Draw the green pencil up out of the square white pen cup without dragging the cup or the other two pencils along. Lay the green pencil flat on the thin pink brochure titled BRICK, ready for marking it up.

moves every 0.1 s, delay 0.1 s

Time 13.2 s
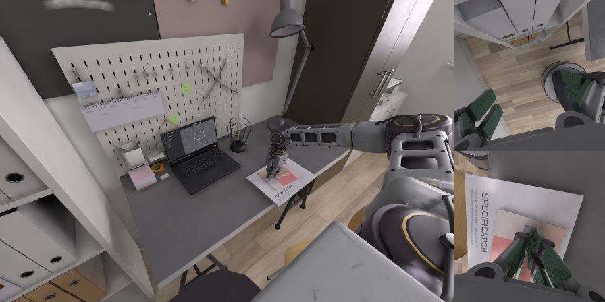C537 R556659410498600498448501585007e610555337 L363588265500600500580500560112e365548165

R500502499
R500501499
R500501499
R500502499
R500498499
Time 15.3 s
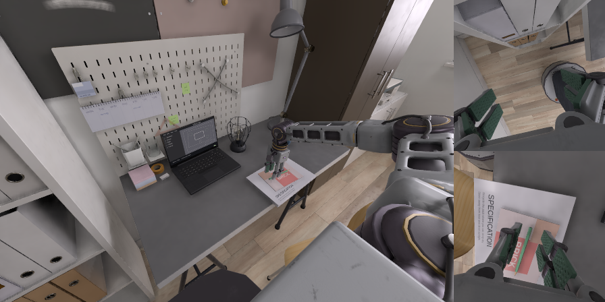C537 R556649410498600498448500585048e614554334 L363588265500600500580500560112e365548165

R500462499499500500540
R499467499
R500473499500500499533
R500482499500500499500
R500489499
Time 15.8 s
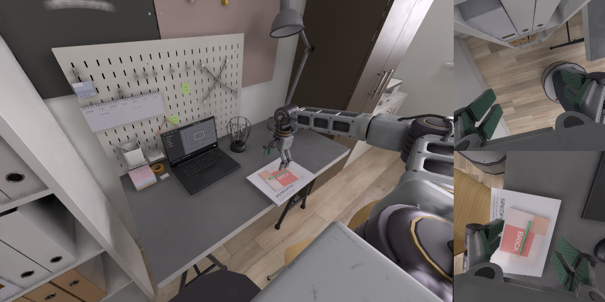C537 R556633410498600499448500585109e616553331 L363588265500600500580500560112e365548165

R500494499
hold
hold
hold
hold
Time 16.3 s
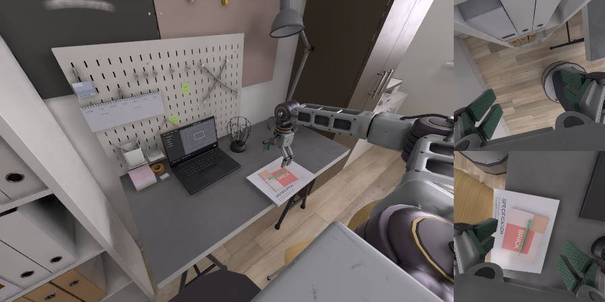C537 R556631411498600498448501585112e616553331 L363588265500600500580500560112e365548165

hold
hold
hold
hold
hold
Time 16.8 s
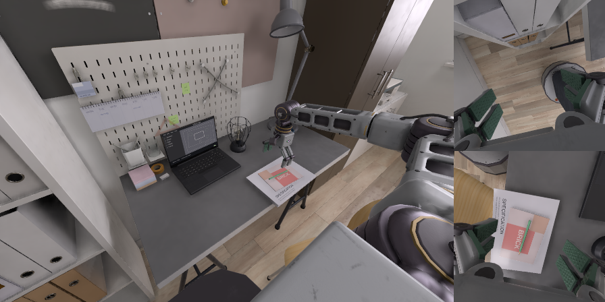C537 R556631411498600498448501585112e616553331 L363588265500600500580500560112e365548165

done
